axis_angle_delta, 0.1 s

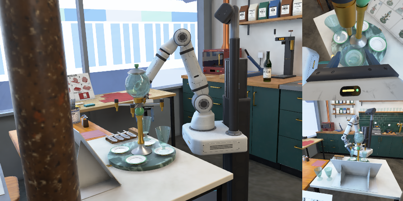R 416 118 158, -1 71 -71, 100 1 1, 75. Base. Camera 496 1560 557, -8 -98 -20, -99 9 -5

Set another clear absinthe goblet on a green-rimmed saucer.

position: 0.0 1.8 -0.8; rotation: -0.30 0.03 -0.95 0.1; gripper: 6.5
base: 0.0 0.0 0.0
